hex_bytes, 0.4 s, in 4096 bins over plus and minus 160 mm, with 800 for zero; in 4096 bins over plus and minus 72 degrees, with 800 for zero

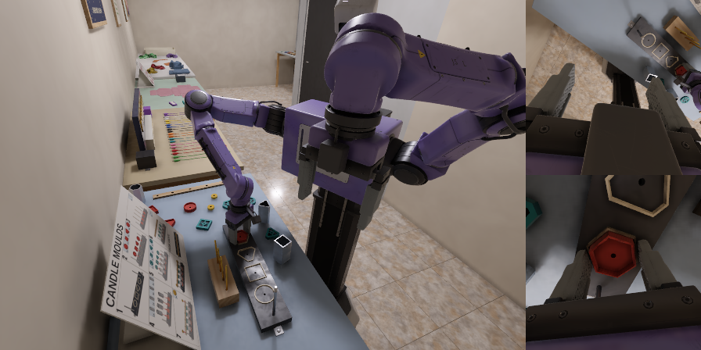R -63 680 690, -1 100 0, -62 0 -78, 60. L 118 249 325, 0 100 0, -75 0 66, 94. Base. Camera 718, 1 52 85, 100 -3 0

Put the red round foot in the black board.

7FF8047388008008005B5800800800800800800000800800800
